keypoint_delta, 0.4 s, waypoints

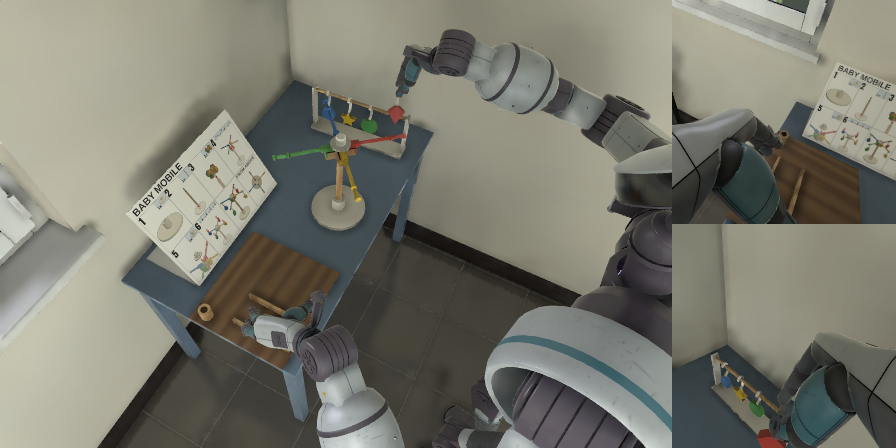R 193 896 1042, -34 94 3, 8 -1 100, 7, tips 22 36 153, 24 74 155, 9 54 84. L -106 1029 435, 5 72 69, 97 -19 12, 119, tips 21 14 152, 30 -130 154, 6 -130 154. Base. Camera 1251, 1 84 55, 100 -2 0

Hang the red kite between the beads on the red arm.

R483503429508500486496500471t501504499i501495499m500500501 L500500500500501500500501500t500500500
